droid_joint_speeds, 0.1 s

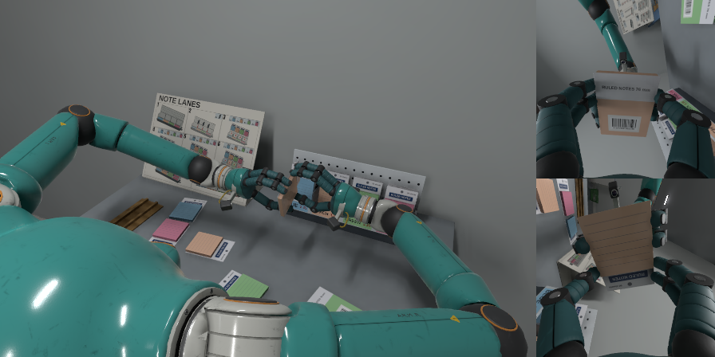R joints 57 69 -49 93 -1 53 65, 498 -127 226, 7 99 9, -23 -7 97, 71, tips 0 -44 146, 12 44 147, -12 44 147. L joints 99 49 -99 99 45 33 19, 457 -111 213, -4 -100 -3, 37 2 -93, 71, tips 0 45 146, 12 -43 146, -12 -43 146. Torso joints 466. Base. Camera -161 -363 690, 76 36 -54, 43 -90 -1

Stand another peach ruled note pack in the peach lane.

[0.00, 0.00, 0.00, 0.00, 0.00, 0.00, 0.00, 0.55, 0.000, -0.046, 0.001, 0.000, 0.024, 0.001, 0.000, 0.031, 0.000, 0.00, 0.00, 0.00, 0.00, 0.00, 0.00, 0.00, 0.55, 0.000, 0.000, 0.000, 0.000, 0.000, 0.000, 0.000, 0.000, 0.000, 0.000, 0.000, 0.000, 0.00]
